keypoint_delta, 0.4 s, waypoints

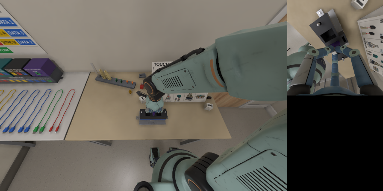R 60 530 233, 5 100 1, 86 -5 52, 6, tips 0 -12 147, 8 4 146, -11 6 146. Base. Head 0 58. Camera 666, 0 85 53, 100 0 0

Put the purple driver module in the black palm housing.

R500525500505501503495501496t499511495i490495494m512490492 B500500500
